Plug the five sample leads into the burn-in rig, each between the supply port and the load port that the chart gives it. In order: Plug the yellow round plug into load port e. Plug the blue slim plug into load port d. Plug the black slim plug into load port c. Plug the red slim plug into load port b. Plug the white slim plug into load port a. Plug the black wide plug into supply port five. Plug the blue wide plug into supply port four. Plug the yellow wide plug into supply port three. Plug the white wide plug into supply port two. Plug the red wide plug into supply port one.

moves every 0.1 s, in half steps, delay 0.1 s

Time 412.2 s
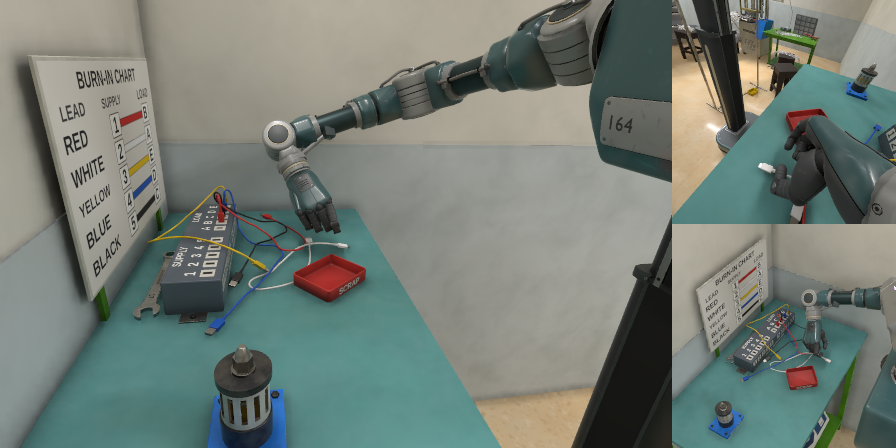C523 R506583437544589514530500405012t517528606i517566608m506543574r490540566l479539559e548514469

R504526498
R503508500
hold
hold
hold
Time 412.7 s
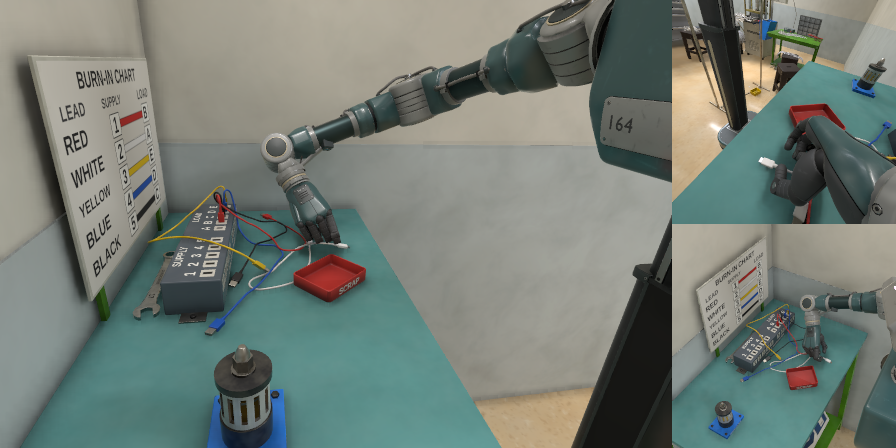C523 R506587437544589514530500405012t517528606i517566608m506543574r490540566l479539559e547515468

hold
hold
R501496498
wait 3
R506502499t500501500i500499500
R507504501
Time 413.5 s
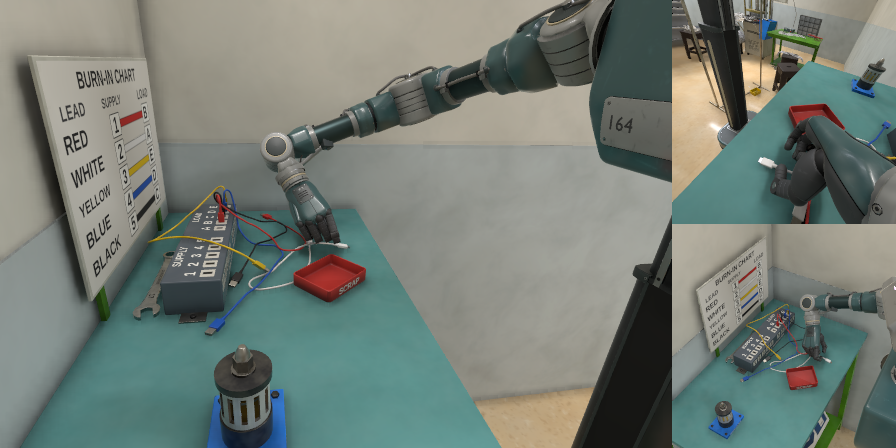C523 R506586437544589514530500405012t517528606i517566608m506543574r490540566l479539559e547515468

R509506502500502500500
R510506503500504500500
R510508503
R510508503500502500500
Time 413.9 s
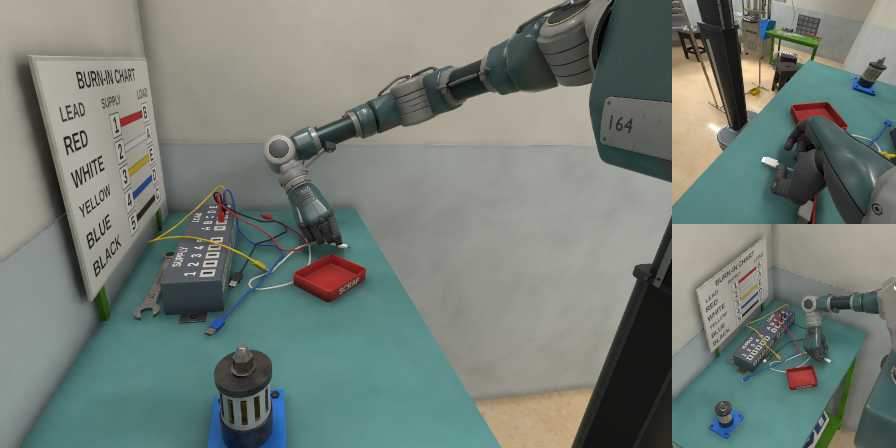C523 R507588438545589513529500404011t517528606i517566608m506543574r490540566l479539559e548515469

R509506502500502500500
R509506502500504500500
R509506502
R510508503
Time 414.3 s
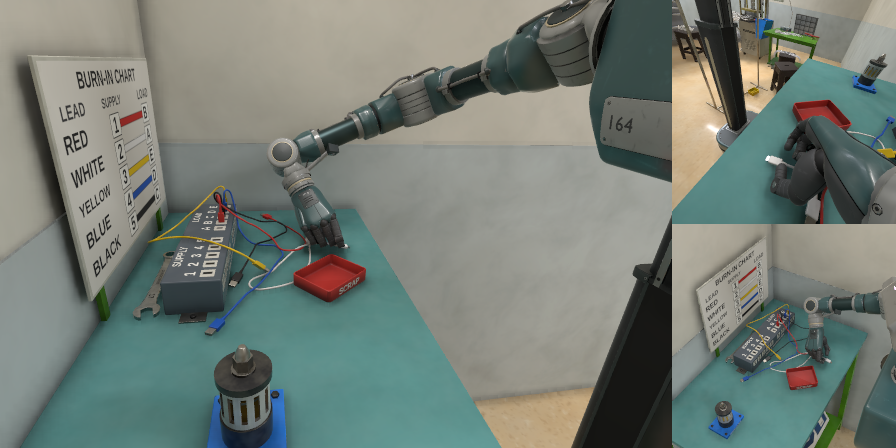C523 R509590439545588512527500404011t517528606i517566608m506543574r490540566l479539559e549516470

R509508502502502501500
R507508501
R507508501500502500500
R506510499e494498498
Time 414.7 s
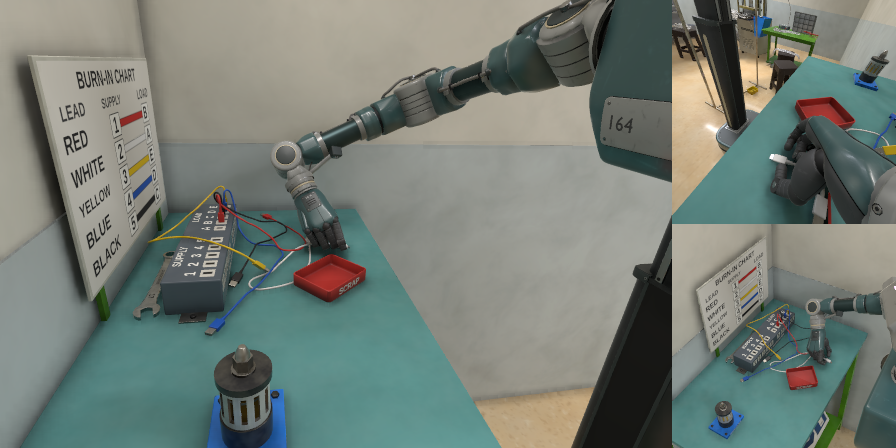C523 R510592440545589512526500403011t517528606i517566608m506543574r490540566l479539559e550516470

R504510498e493500496
R501508498
R504508498
R503510500
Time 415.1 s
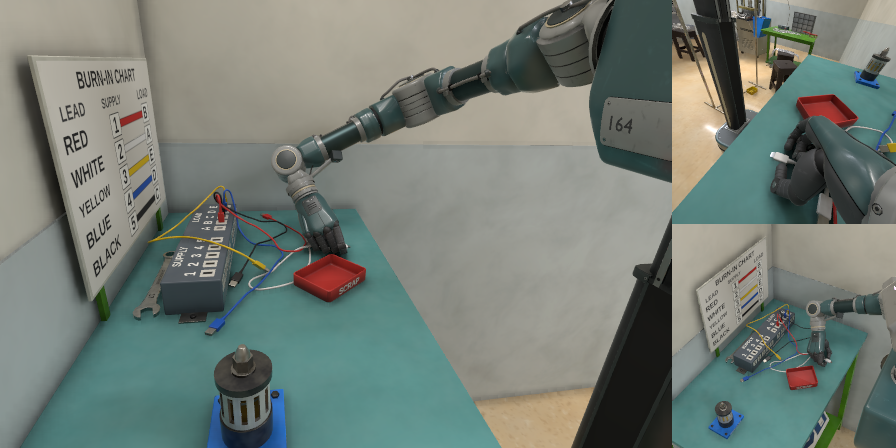C523 R511594440545588512525500403011t518528606i517566608m506543574r490540566l479539559e550516470

R503512500
R504498498
hold
hold
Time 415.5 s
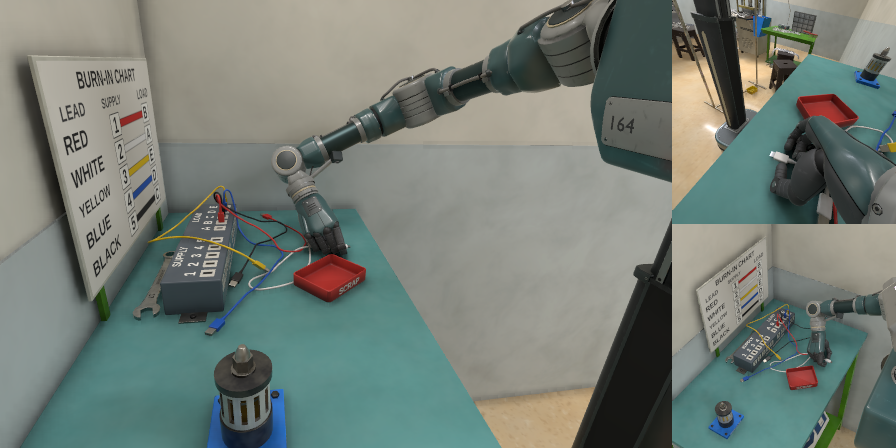C523 R511594440545589512525500403011t518528606i517566607m506543574r490540566l479539559e550516470

hold
hold
hold
R501500498t499499501
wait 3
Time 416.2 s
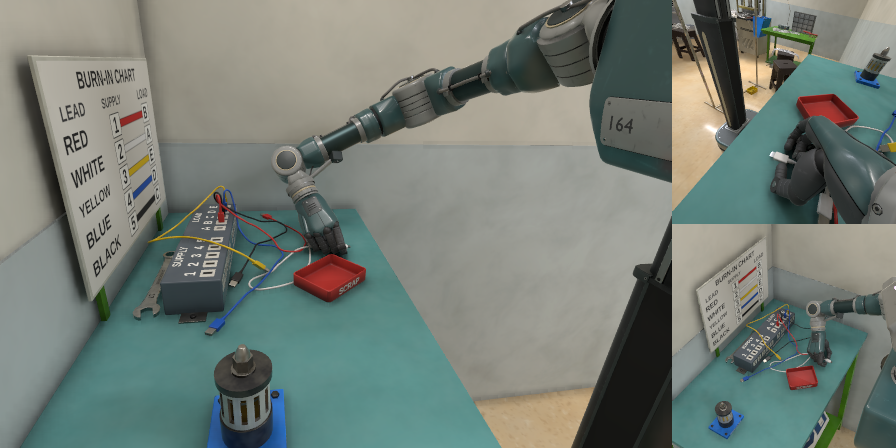C523 R511594440545589512525500403011t518529606i517566608m506543574r490540566l479539559e550516470

hold
R503502500t500504500i501495500
hold
Rt500504500i501495500
Ri500495500
Rt499502500i500495500
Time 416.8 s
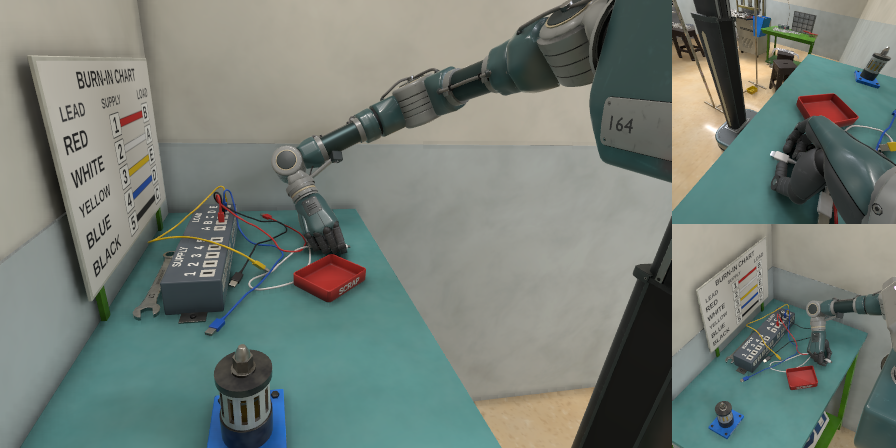C523 R510594440545589512525500403006t518532606i518561608m506543574r490540566l479539559e550516470

Rt499502500i500495500
Rt499500499i500499499
Rt500505498i501495497m500500498r500500498l500500499
Rt501509496i502491495m500500497r500500497l501500497
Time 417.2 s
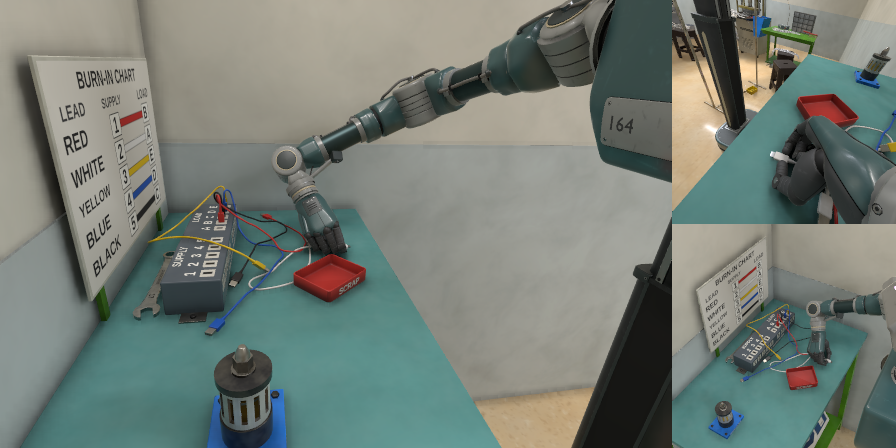C523 R511594440545589512525500403003t518533606i518557608m507543574r490540566l479539559e550516470

Rt501510496i502490495m500500497
Rm500500497r500500497l501501497
R504502498t500510496m500500497r500500497
R504504498t500510495m500500497l500500498
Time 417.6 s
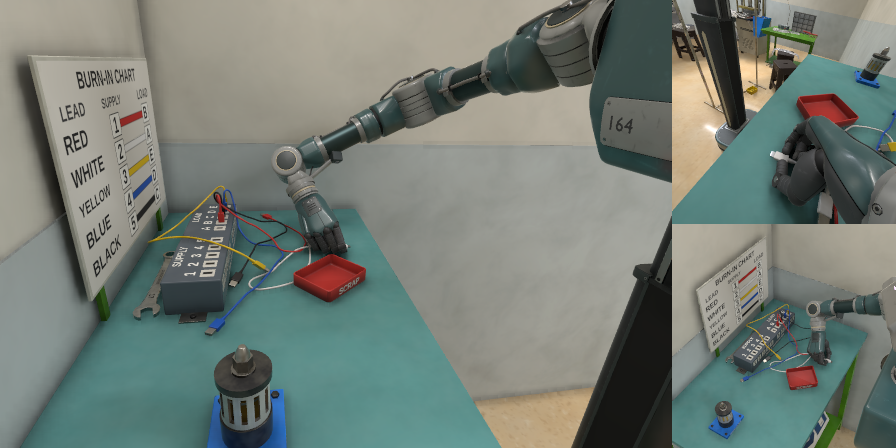C523 R510594440545589512525500403001t519534606i519557608m507544570r490540562l479540556e550516470

Rm500500497r500500497l500500498
hold
Rm500500497r500501497l500501498
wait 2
R504502498t500513494i502487493m500501498r499501499l500501498
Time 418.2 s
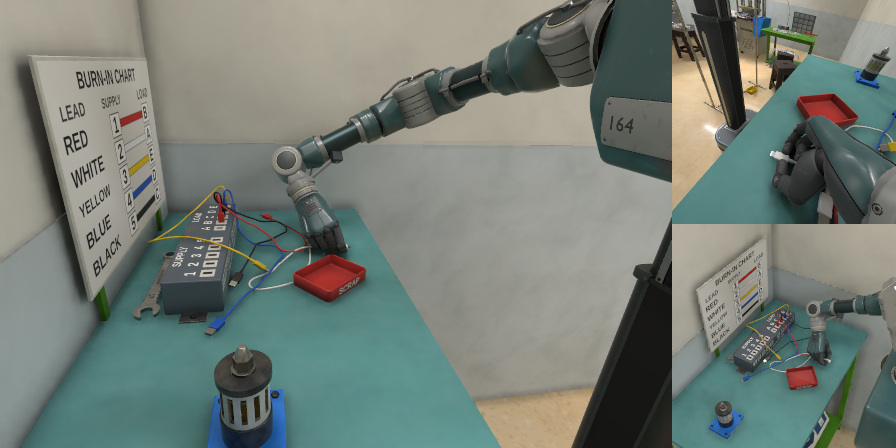C523 R510594440545589511525500403001t519534606i519557608m507544565r491541557l479541552e550516470

R504498498t501514493
R504492498i502486492r499501499
R503486497500502500500i501486491r500501499
R502474494500510500500t500511495i500489494
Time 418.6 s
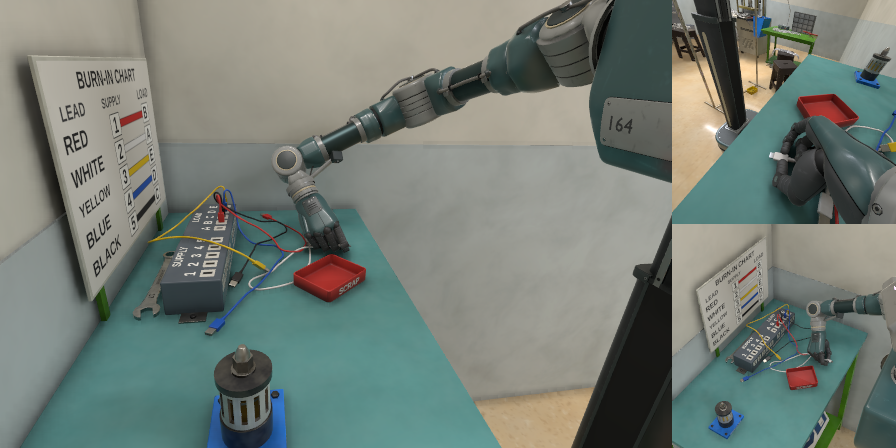C523 R511593440545588512525500403002t518534606i520557608m507545563r490542556l478542551e550516470

R503466490500520500500t500507497i501492496m500501499r500501499
R505466481500528500500
R505474473498534499500
R505482465500536497500
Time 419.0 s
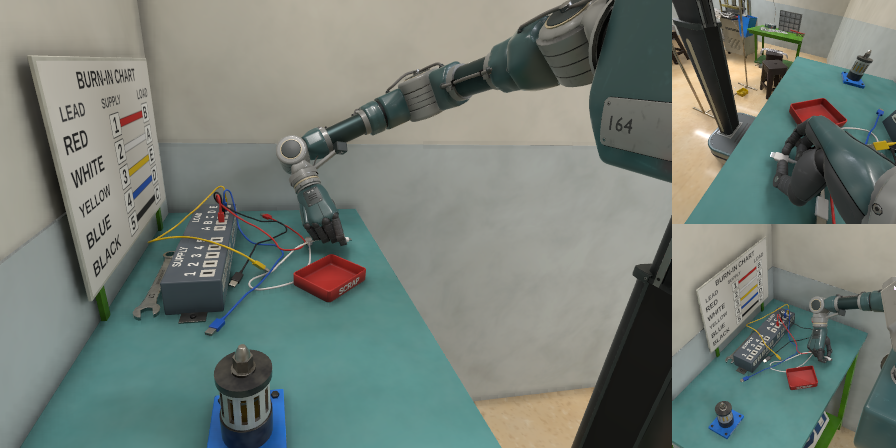C523 R511588438546589506513500401002t518534607i518557609m507545562r490543556l478542551e554512473

R505486463500538497500
R506486461498538499500
R509488461500538500500t501508496i502491495
R509490461500538500500
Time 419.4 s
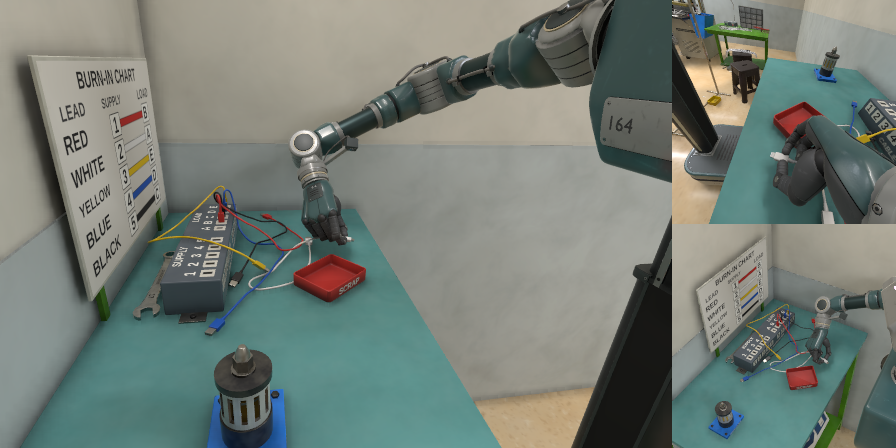C523 R512585430547588493486500401002t518534607i518557609m507546562r490543556l478542551e559508477

R506490461498538499500
R506494461498538499500t501509495i502490494
R505498460500538500500t501508496i501491495
R505500463499536502500
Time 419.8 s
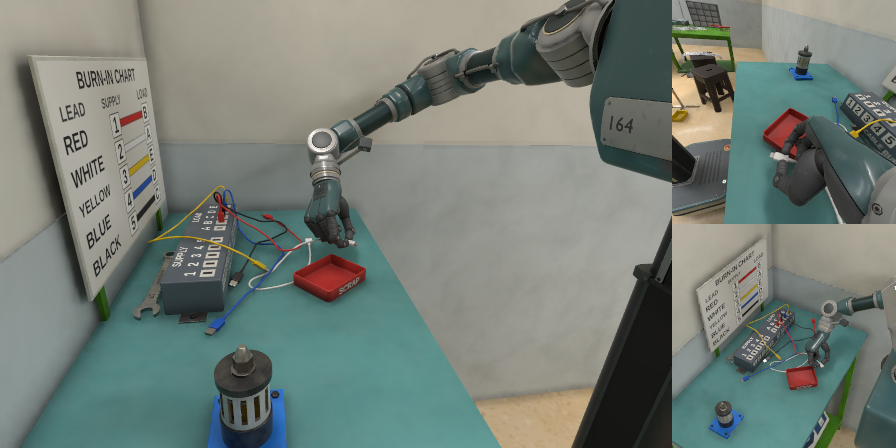C523 R513583420544587479456500410002t518534606i520557609m507546562r490543556l478542551e566503481

R505500465499532502500t501509495
R505502473500526500500t501508496
R505504481500518500500t501507497i502492496
R503508490
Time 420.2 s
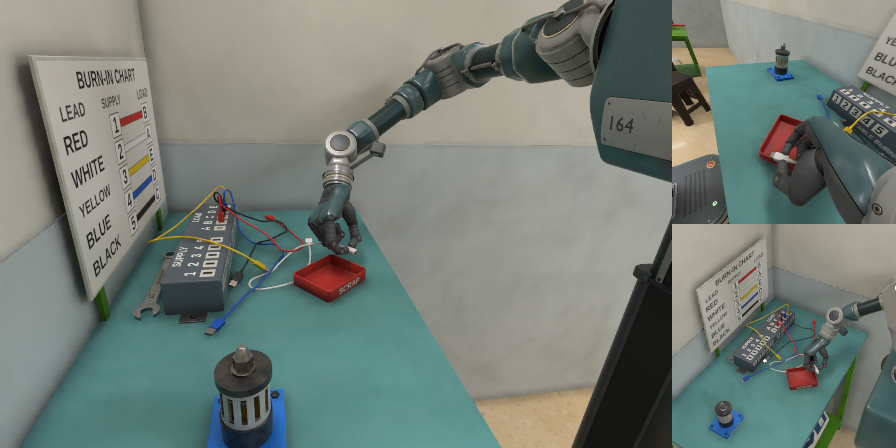C523 R514584413538587470438500421002t518534606i518557609m507546562r490543556l478542551e568500482

R502510494
R501508498
hold
hold
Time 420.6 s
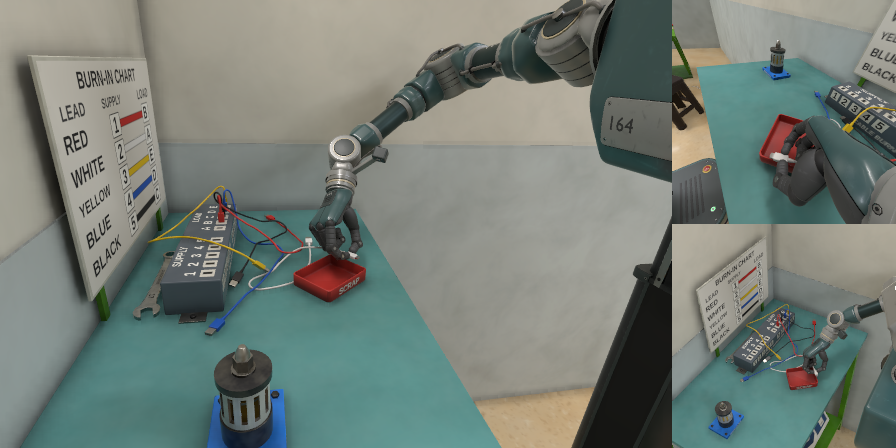C523 R514586413538587469437500423002t518534606i520556609m507546562r490543556l478542551e568501482

hold
R503502497
R501506496
R500510497
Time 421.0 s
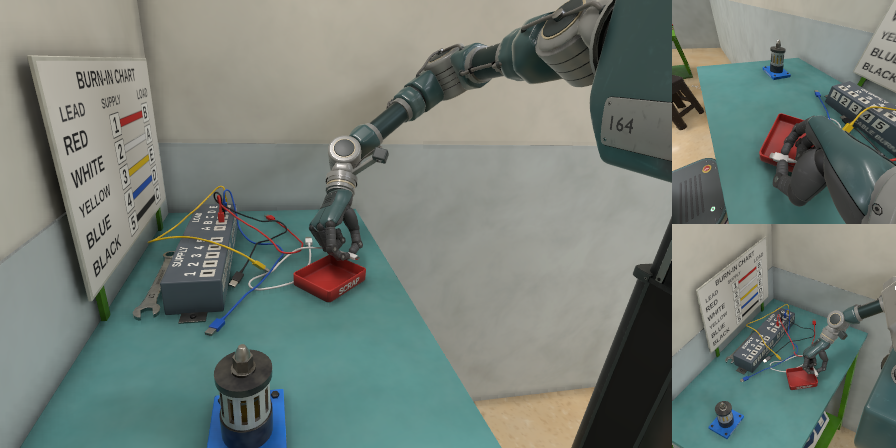C523 R514586413537587469437500423002t518534606i520556609m507546562r490543556l478542551e568501482

R501510498
R503508500
R501508498
R501506498
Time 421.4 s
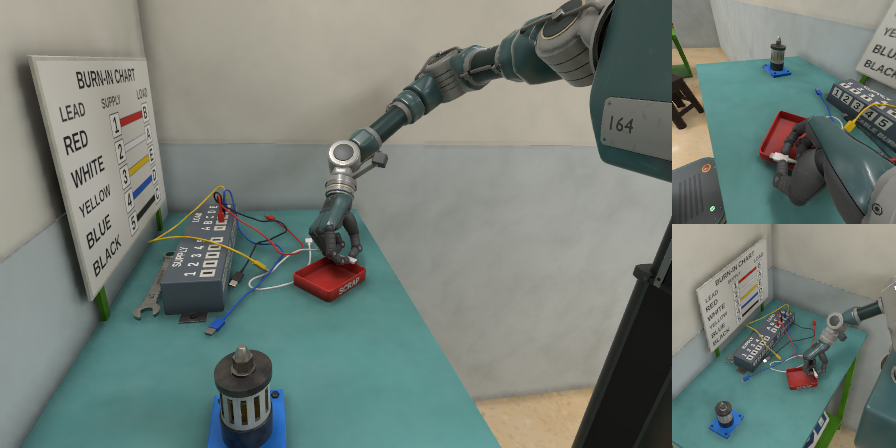C523 R514588413537587469437500422002t518534606i520556609m507546562r490543556l478542551e568502482

R503506497t501508497i501492495
Rt501509496i501491494
Rt501511495i501490494
Rt501512494i501488493
Rt501513493i501487492
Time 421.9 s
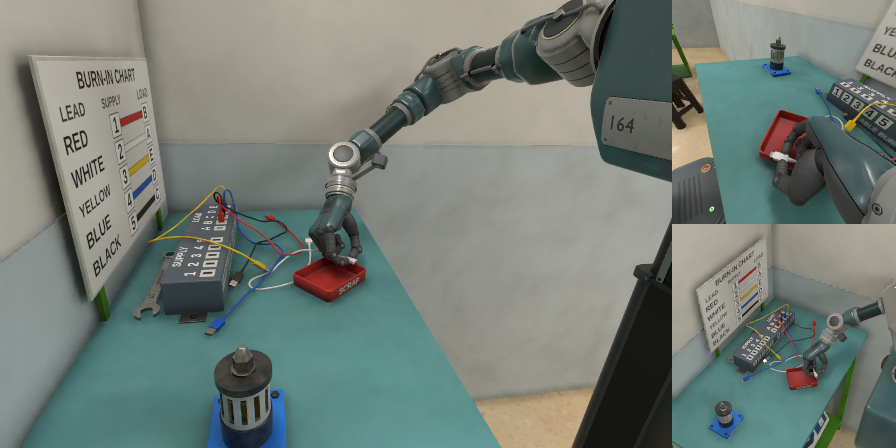C523 R514589413537587469437500423002t518534606i520556608m507546562r490543556l478542551e567503482

Rt502515492i502486491
hold
Rt501513494i501487493
Rt501510495i502490494
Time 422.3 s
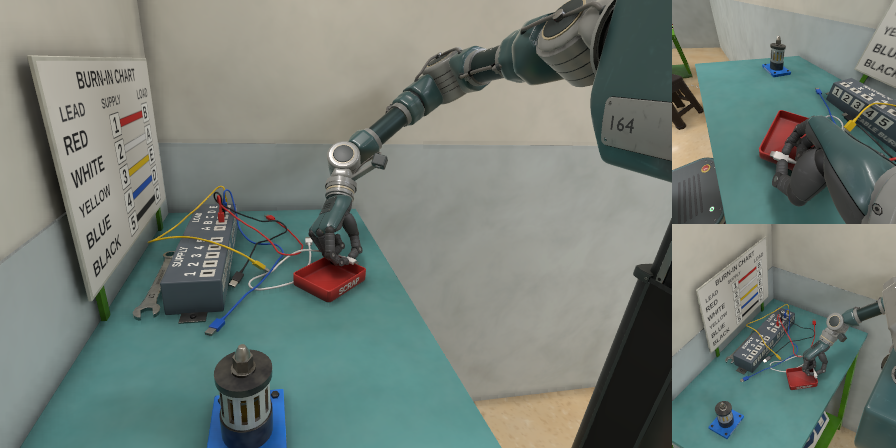C523 R514589413537587469437500423002t519534606i518556608m507546562r490543556l478542551e567503482

R503504500t500509497i501492496
R504506498t500507497i501493496
Rt500506498i501494497
Rt500505498
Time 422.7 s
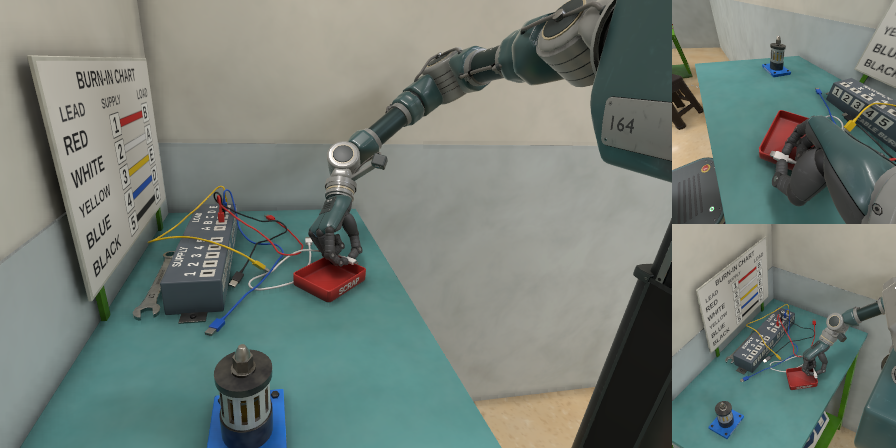C523 R514589413537587469437499423002t519534606i518556608m507546562r490543556l478542551e567503481

R504508498i501495498
Rm500499501r500500501l500500501
Rt499504499
Rm500499502
Rr500500501l501499501
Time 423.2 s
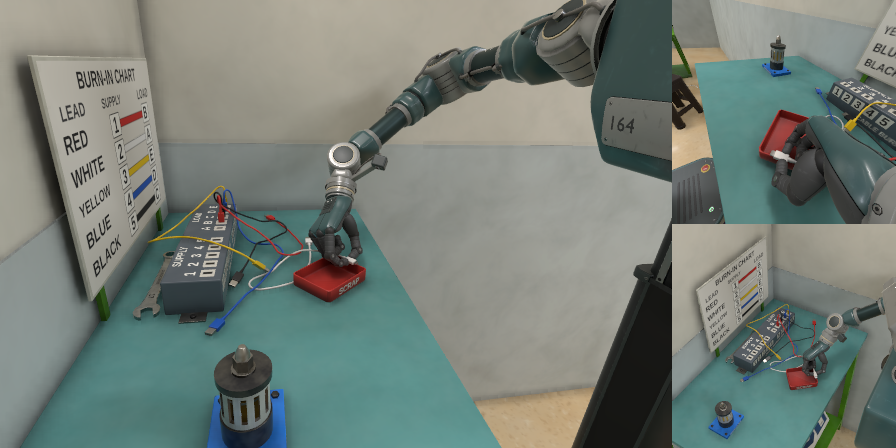C523 R514589413537587469437499423001t519534606i519556608m507545563r490543557l478542551e567503481

Ri500496499
Rt499503499m500500501
Rr500500501l500500501
Rm500500501
Rt499505499i501494498m500500502l500500501
Rt500509496i502490495r500499501
R504502498t500515493i503486491m499500500r499500500
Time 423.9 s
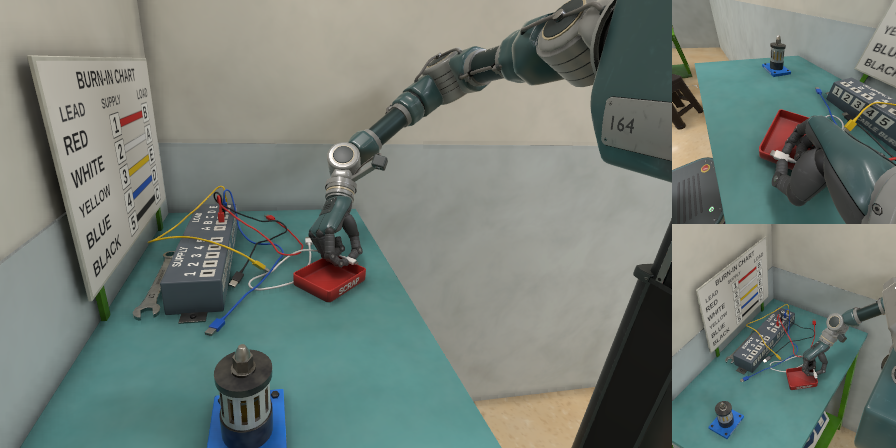C523 R514589413537587469437499423001t519534606i519556608m507544566r490542558l478541553e567503481

Rt500516492i503485491m500500498r500500499l500500499
R504498498r500501498l500501498
R503496497m500501498r500501498
R503490497
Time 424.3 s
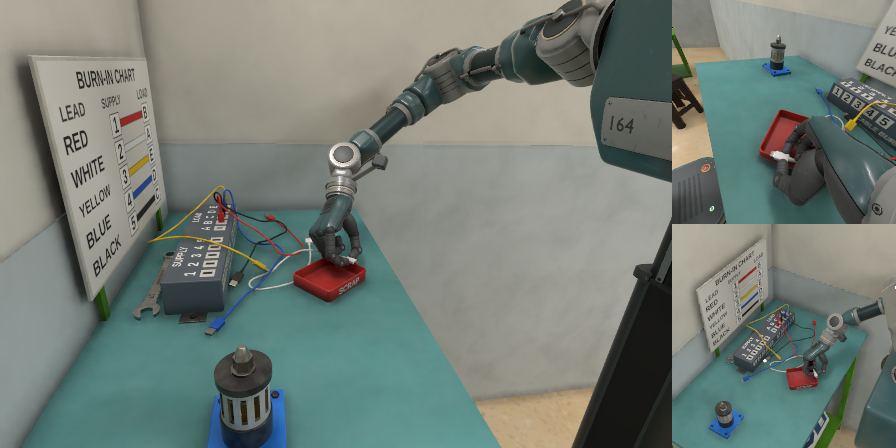C523 R514589413537587469437500423001t518534606i519556608m506545564r490543557l478542551e567503482

R503484497t501511494i502488493m500501498r500501499
R503480497t501507497i501492496
R503478497
R501478498
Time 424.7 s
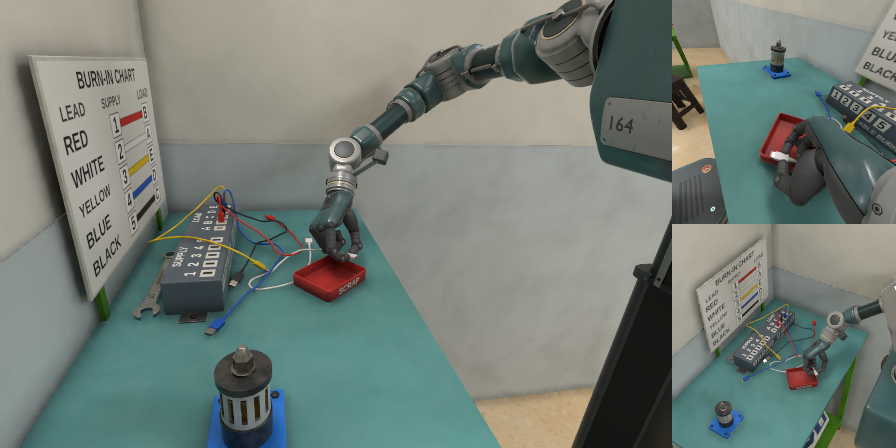C523 R514586412537587469437500422002t517534606i519556608m506546562r490543556l478542551e568501482

R501484498
hold
hold
hold
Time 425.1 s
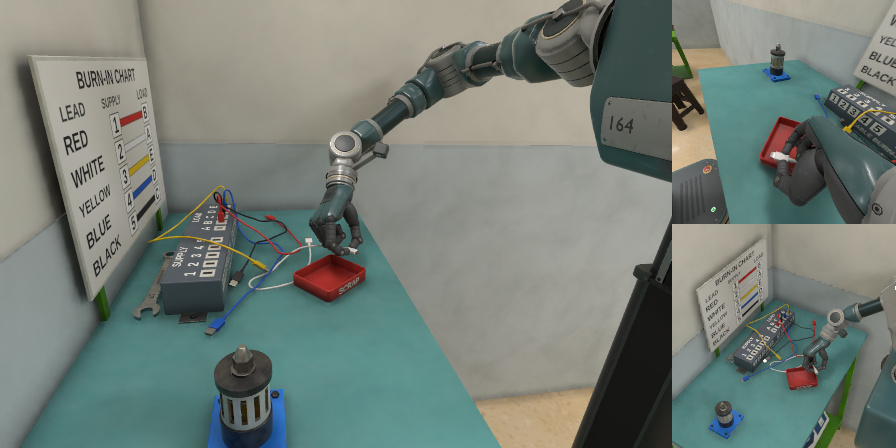C523 R514583412537587469437500422002t517534606i518556608m506546562r490543556l478542551e569500482

R504496498
R504490498
R501482498
R501474498502502501500
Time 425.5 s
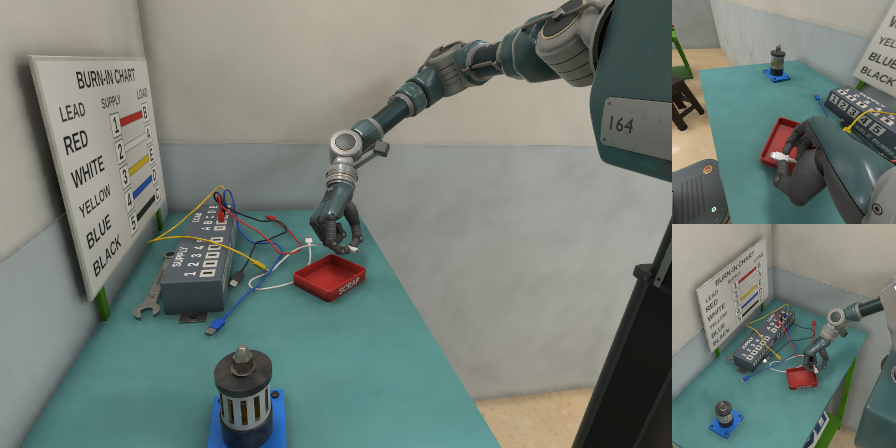C523 R514582412537587469437500423002t517534606i518556608m506546562r490543556l478542551e569499483

R501454498503502503500t502508496
R498434499505504507500
R486422501513508516500
R476424504520514522500
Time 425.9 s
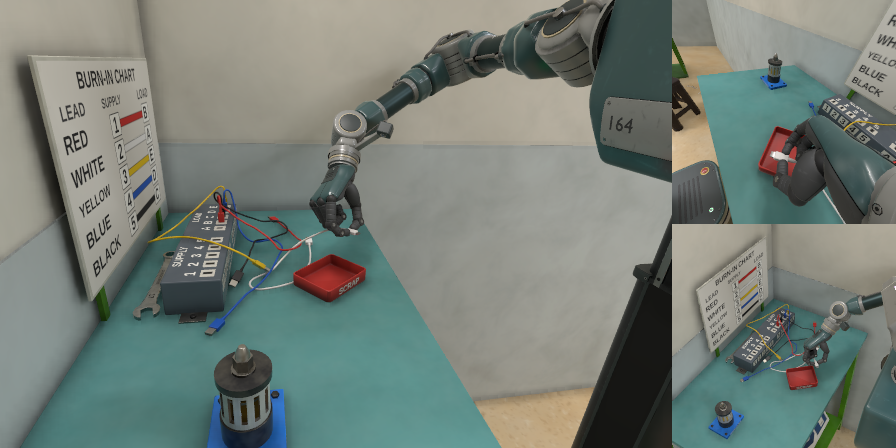C523 R512570413531591472434500425002t518534606i518556608m506546562r490543556l478542551e573491484

R464436506524516525500
R457450508524516525500
R451464509524516525500
R448476509525516523500
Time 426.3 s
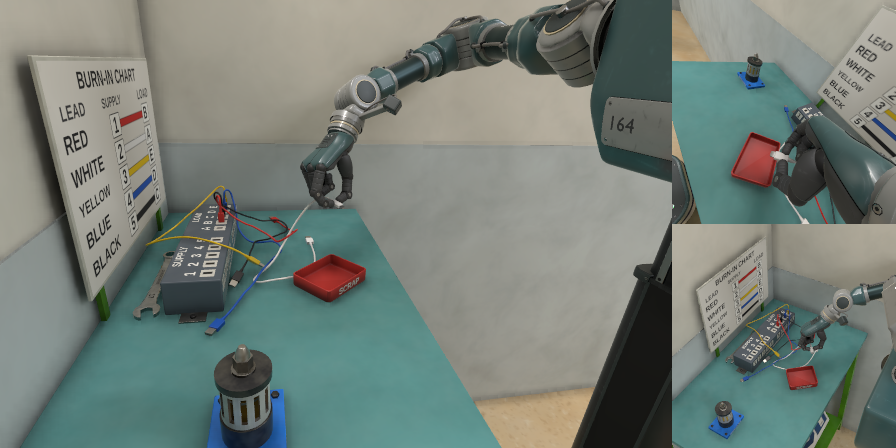C523 R504560415514598484427500432002t518534606i518556608m506546562r490543556l478542551e576486485

R447486508526516522500t501509496i502491495
R444492508528516523500
R444496508528516523500t501511495i502489494
R443498509529516522500t501513494i502488493
